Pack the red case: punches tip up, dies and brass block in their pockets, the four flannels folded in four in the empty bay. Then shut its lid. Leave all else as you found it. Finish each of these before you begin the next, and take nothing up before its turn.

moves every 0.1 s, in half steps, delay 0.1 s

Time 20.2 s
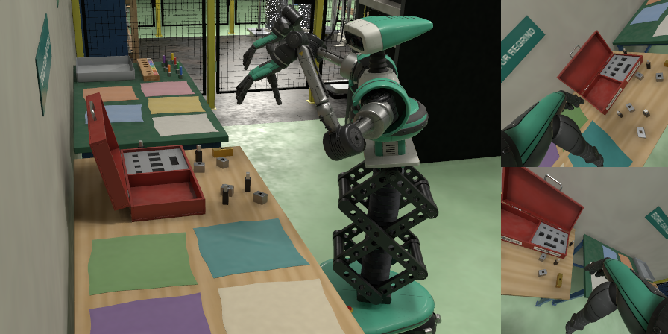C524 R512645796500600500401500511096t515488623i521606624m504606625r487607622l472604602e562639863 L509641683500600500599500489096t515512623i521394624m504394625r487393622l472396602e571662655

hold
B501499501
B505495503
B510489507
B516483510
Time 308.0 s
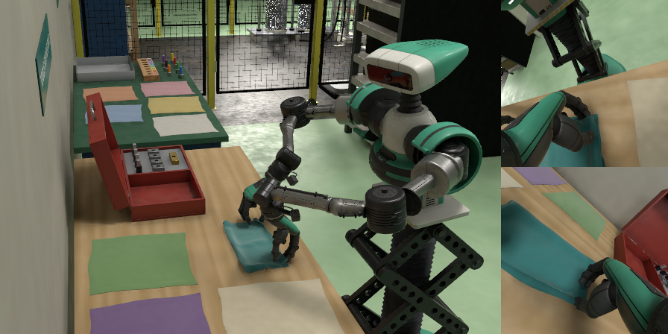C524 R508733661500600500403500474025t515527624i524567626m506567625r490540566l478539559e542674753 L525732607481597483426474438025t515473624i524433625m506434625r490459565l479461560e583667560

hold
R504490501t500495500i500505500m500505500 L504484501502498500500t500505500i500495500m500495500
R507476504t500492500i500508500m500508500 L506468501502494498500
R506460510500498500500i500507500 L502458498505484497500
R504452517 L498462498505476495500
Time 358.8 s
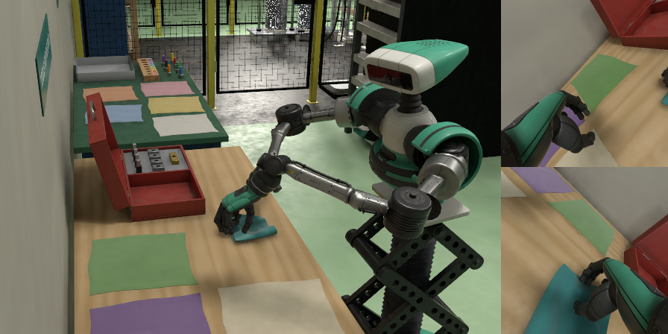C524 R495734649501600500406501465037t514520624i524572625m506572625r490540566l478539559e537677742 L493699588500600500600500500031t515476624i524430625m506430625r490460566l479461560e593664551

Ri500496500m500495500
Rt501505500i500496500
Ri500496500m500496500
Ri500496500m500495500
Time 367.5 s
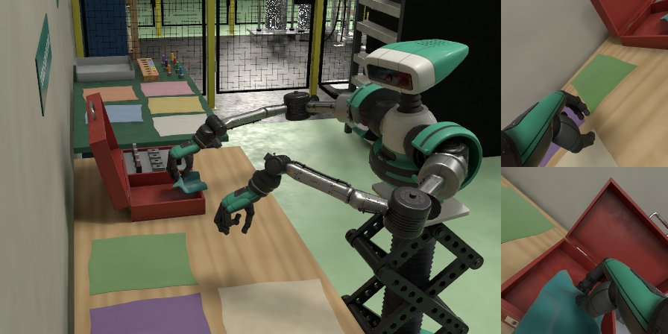C524 R439717700479598493408478469002t515530624i524547625m506547625r490543556l478542551e543670757 L493699588500600500600500500031t515476624i524430625m506430625r490460566l479461560e593664551

R442518485494496519500
R446522486494498517500
R452530487494500515500
R465536490497500512500
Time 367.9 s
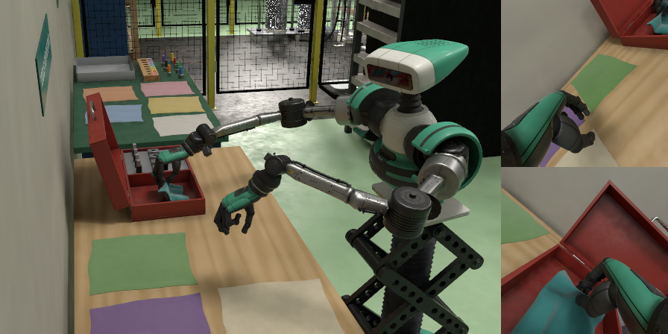C524 R427721696469594488411467467001t515531624i524547625m506547625r490543556l478542551e539673748 L493699588500600500600500500031t515476624i524430625m506430625r490460566l479461560e593664551

R477538495498500508500
R488532497
R494524499499502504500
hold
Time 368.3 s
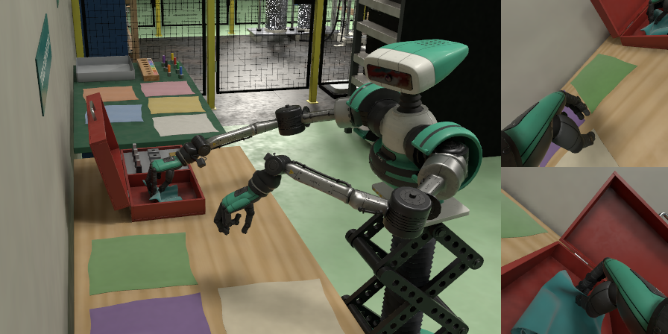C524 R421727695464592487413462468001t515531624i524547625m506547625r490543556l478542551e537677740 L493699588500600500600500500031t515476624i524430625m506430625r490460566l479461560e593664551

R500504500
hold
hold
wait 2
Rt504532487i495487494m498487491r500500501
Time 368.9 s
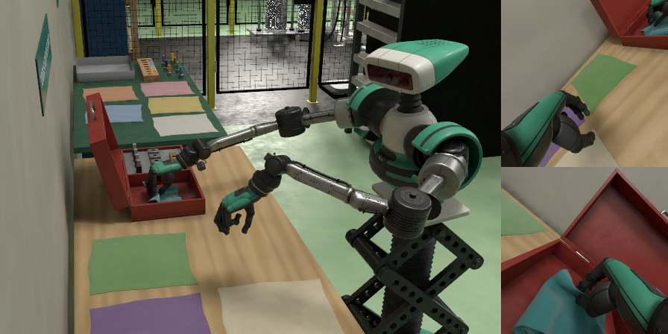C524 R421729695463592487414461469001t515531624i524547625m506547625r490543556l478542551e537678739 L493699588500600500600500500031t515476624i524430625m506430625r490460566l479461560e593664551

Rt502516495i499501499m500502497r500500503l501498502
Rt500498499i501520502m500518499r500498508l500499504
Rt500490501i501523501m500519500r500498506l500498505
Rt500486501i499524498m499523500r500499503l500499504
Rt500490501i499513498m500512501r500500502
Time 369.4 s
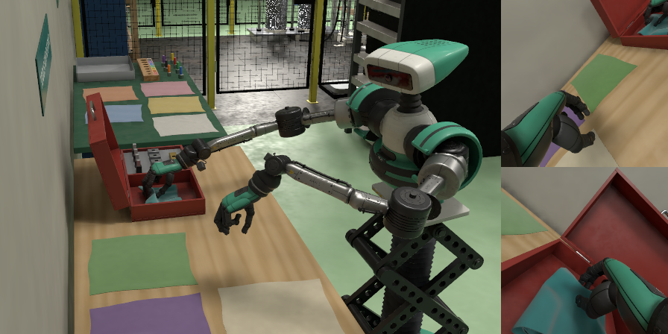C524 R421729695463592487414461469015t515531623i524561627m507561624r490541562l478540555e537678739 L493699588500600500600500500031t515476624i524430625m506430625r490460566l479461560e593664551

Ri499504499r500500502l500500502
Ri500499501r500499503
Rt500497501m500499500r500500502l501500502
hold
Rr500500501
Rl500500501
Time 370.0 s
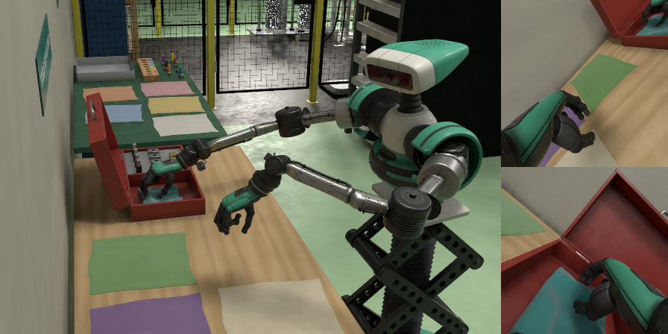C524 R421729695463592487414461469036t515522624i524572626m506573625r490540566l479539559e537678739 L493699588500600500600500500031t515476624i524430625m506430625r490460566l479461560e593664551

hold
R500498500t500501500i500498500m500497500 L498500500
R504484501500498498500t500505499i500496499m500498499r500500499 L492504500500498500500
R508464500t500502500i500498500m500498500r500501500 L484508498500496500500
R520438492501498496500t500505499i500497499m500498499r500500499 L474514496500494500500
R532426478502500490500t500499500i500501500m500500501r500500501 L466518494500492500500
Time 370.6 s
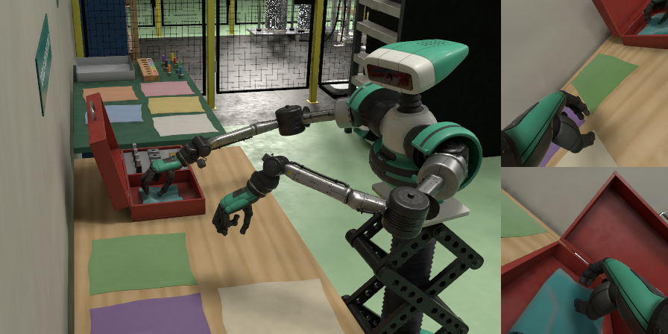C524 R422726695464592487414461468030t515525624i524569625m506570625r490540566l479539559e537676741 L491700587500600500600500501031t515476624i524430625m506430625r490460566l479461560e592664552

R541426462504502484500 L463522493500490500500
R547440445507502479500 L463522493500490500500
R550452435507504477500 L463522493500490500500
R549458429507504477500 L461522493500490500500
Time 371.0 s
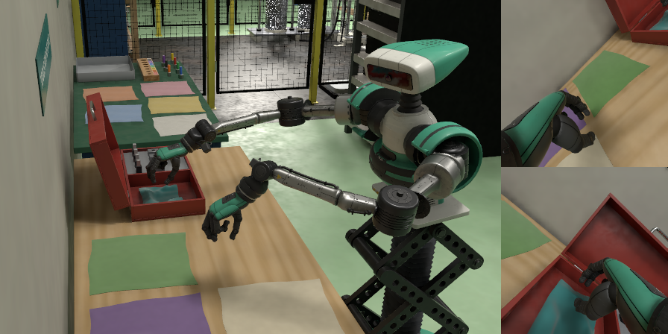C524 R428714690470595489411468468030t515525624i524570625m506570626r490540567l479539560e538670746 L485704586500600500600500507031t515476624i524430625m506430625r490460566l479461560e587665556

R546468424507504479500r500500499 L461522493500490502500
R541480417506504483500 L462524495500490502500
R537494412506504485500 L464526496498492502500
R533504409503504486500 L466526494498492500500
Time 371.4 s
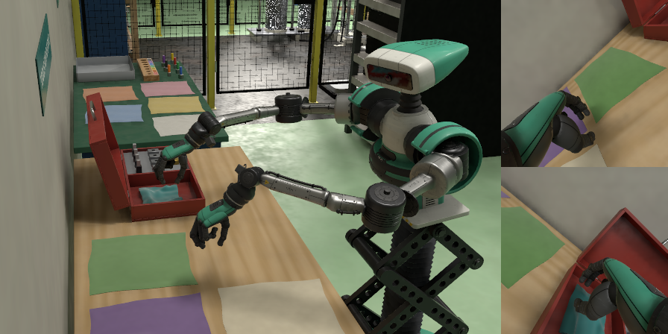C524 R439707676485599494406484469031t515524624i524570625m506570626r490540566l479539560e535666740 L477708585500600501599500513031t515476624i524430625m506430625r490460566l479461560e581667562

R529512410503504486500 L466528494500494500500
R526518412503506486500 L468530495500494502500
R523532419505506489500 L470532495500494502500
R520548429504504493500 L473532494500494502500
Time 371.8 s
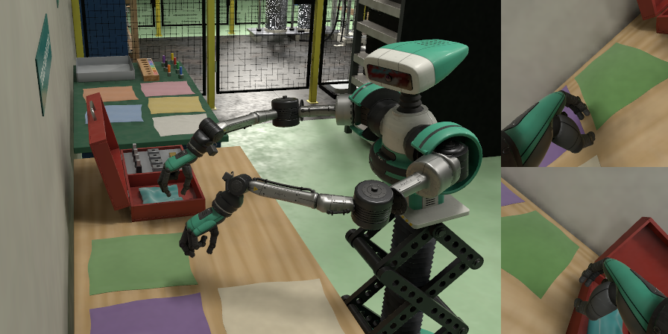C524 R445708658494600497404493472031t515524624i524570625m506570626r490540566l479539560e531665726 L470714584501600500598499518031t515476624i524430625m506430625r490460566l479461560e576669569

R514556446501504496500 L477530495500494502500
R507554459501504496500 L480524498
R504542472500504498500 L484518498500496500500
R505530479 L490512498
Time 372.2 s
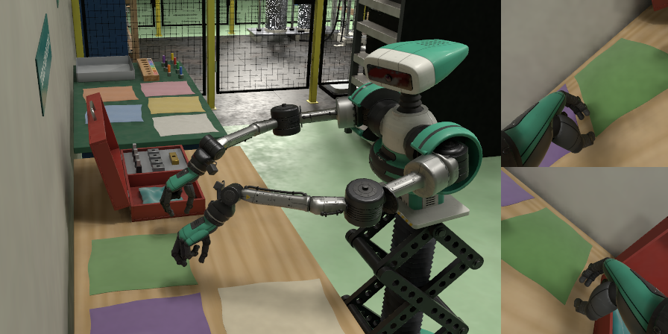C524 R449719644500600500403500476031t515524624i524570625m506570626r490540566l479539560e531668714 L464721583500600500597500522031t515476624i524430625m506430625r490460566l479461560e572670575

R502516490 L494506499
L498500500
hold
hold
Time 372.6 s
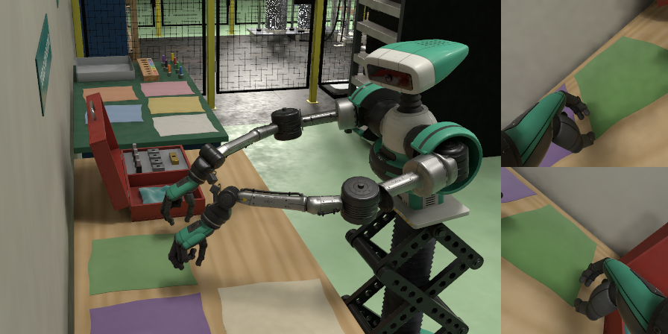C524 R450723641500600500403500476031t515524624i524570625m506570626r490540566l479539560e532669710 L463723582501600500597499523031t515476624i524430625m506430625r490460566l479461560e571671578

hold
hold
R500516498 L500516500
R498532498500502498500 L498534500500500502500
R498544498 L498546502
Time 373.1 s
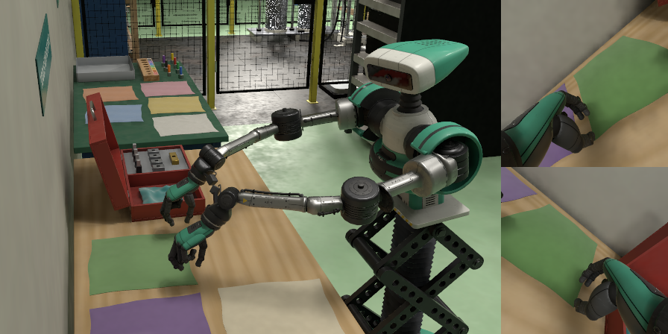C524 R450725641500600500403500476031t515524624i524570625m506570626r490540566l479539560e532670710 L463725582500600500597500524031t515476624i524430625m506430625r490460566l479461560e571671578

R498542498500504500500 L496542501
R500534500 L496534499
R500522498 L498524500
R500512502
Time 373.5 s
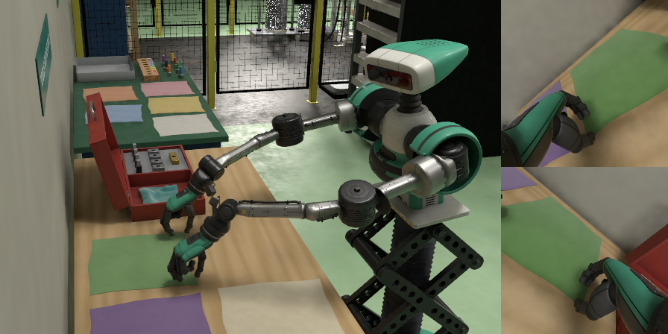C524 R449732640500600500402500478031t515524624i524570625m506570626r490540566l479539560e533673707 L462732582500600500597500523031t515476624i524430625m506430625r490460566l479461560e570674581

L500502500
R500500500
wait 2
L502500500
R500502500 L502502500
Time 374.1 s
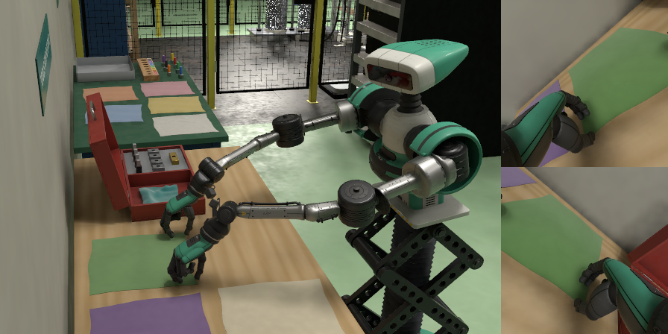C524 R449734640500600500402500478031t515524624i524570625m506570626r490540566l479539560e533674706 L462734582500600500597500523031t515476624i524430625m506430625r490460566l479461560e570675582

R500504500 L500504500
L500504500
R502506500 L500504500
L500504500
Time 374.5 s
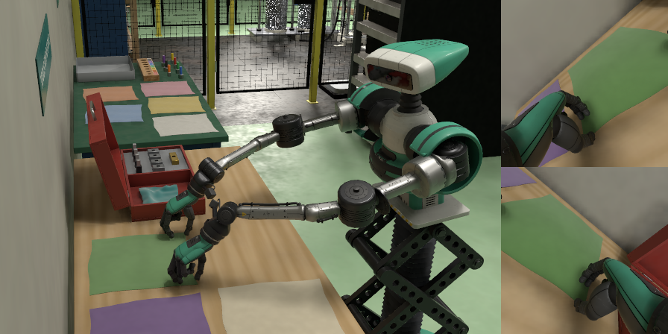C524 R449734640500600500402500478031t515524624i524570625m506570625r490540566l479539560e533674706 L462734582500600500597500523031t515476624i524430625m506430625r490460566l479461560e570675582

L500506500
hold
R500504500
Lm500500501
L500504500498500500500
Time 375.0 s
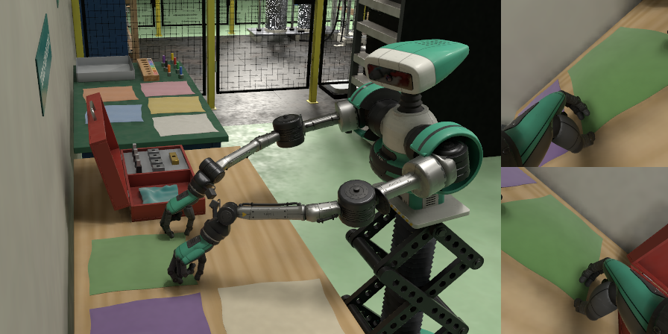C524 R449734640500600500402500478031t515524624i524570625m506570625r490540566l479539560e533674706 L462735582499600500597501523031t515476624i523430625m506430625r490460566l479461560e570675582

hold
hold
Rt500502500i500498500m500497500 Lt500497500i500502500m500503500
Rt500504500i500496500m500495500 Lt500495500i500504500m500505500
Ri500496500 Li500504500
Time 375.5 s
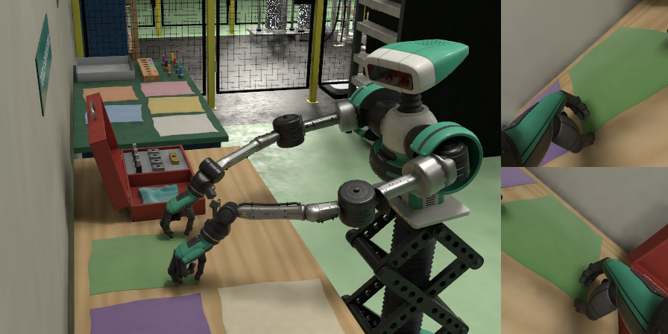C524 R449734640500600500402500478031t515524624i524570625m506570625r490540566l479539560e533674706 L462734582499600499597501523031t515476624i523430625m506431625r490460566l479461560e570675582

Rt500503500i500496500m500496500 Lt500495500i500504500m500505500
R500506500t500503500i500496500m500496500 Lt500494500i500504500m500505500
Rt500503500i500496500m500496500 Li500504500m500505500
Rt500503500i500496500m500496500 Lt500494499i500504500m500505500
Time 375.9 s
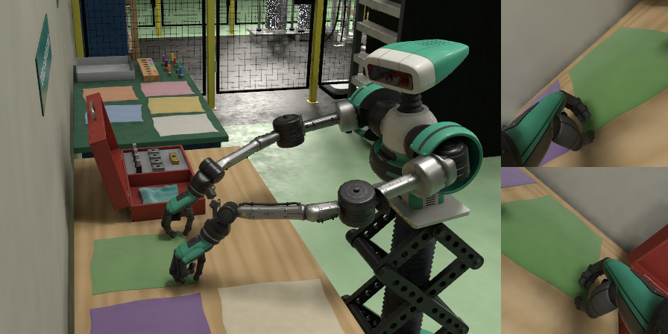C524 R449734640500600500402500478021t515528624i524565625m506564625r490540566l479539560e533674706 L462734582500600499597501523022t515473625i523436625m506437625r490460566l479461560e570675582

Rt500503500i500496500m500496500 Lt500493499i500504500m500505500
Rt500503500i500496500m500496500 Li500504500m500505500
Rt500503500i500496500m500496500 Lt500496500i500504500m500505500
Rt500504500i500496500m500496500 Lt500497500i500504500m500505500
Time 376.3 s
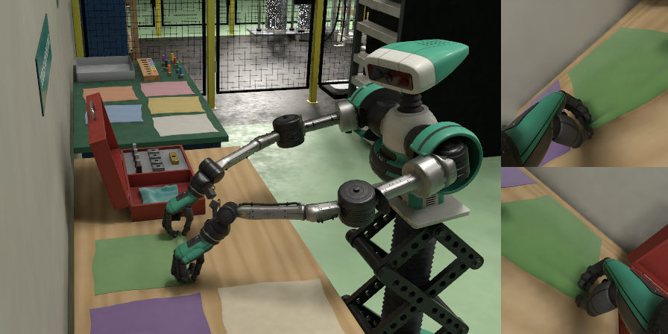C524 R449734640500600499402499478013t515532624i523560625m506559625r490540566l479539560e533674706 L462735582499600499597501523009t515466624i523441625m506443625r490460566l479461560e570675582

Rt500504500i500496500m500496500 Lt500497500i500504500m500505500
R502504502t500505500i500496500m500496500 L500506498t500496500i500504500m500505500
Rt500505500i500496501m500496501 Lt500495500i500505500m500505500
Rt500505500i500496501m500496501 Lt500494500i500505500m500501500
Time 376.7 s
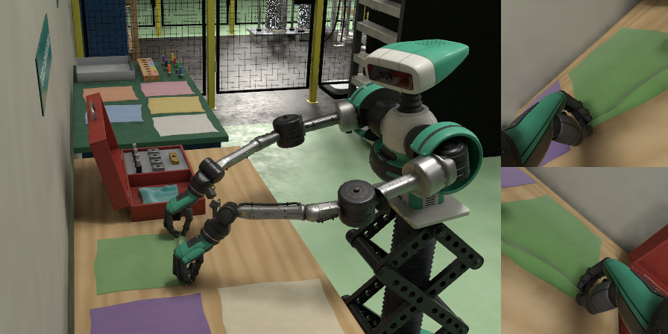C524 R449734640500600499402500478005t515535625i523555625m506554625r490540566l479539560e533674706 L462734582499600499597501523003t515464625i524445625m506448626r490460566l479461560e570675582

R500506500t499506500i500495500m500495500 Lt500498499i500506499
Rt499508499i500493498m500494499 Lt500495499i500506499m500502499
Rt500506499i500496499m500498499 Lt501483494i498508497m499508496r500500499l500500499
Rt501517494i498491496m499492496r500500499l500500499 L500506500t502471489i496512495m499514493r500500497l500500497
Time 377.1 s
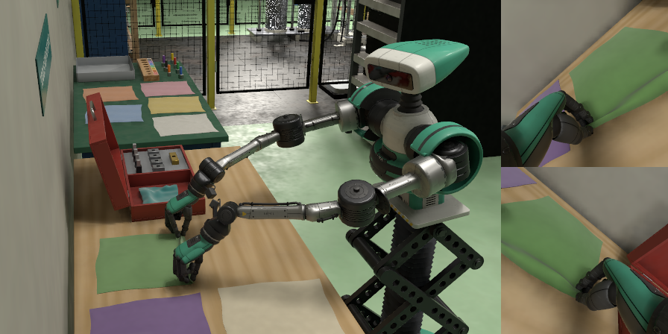C524 R449734640500600499402500478001t515536626i524551626m507551626r490540566l479539560e533674706 L462734582499600499597501523002t515465625i525448626m506448626r490460566l479461560e570675582

R500506500t502529488i495486494m498487493r500500497l500500497 Lt504465484i495514493m498516491
Rt504536483i494482492m498483490l501500497 Lr500500497
Rr500500497 Lm501511493r500500497l501500498
Rr500500497l501501498 Ll501499498
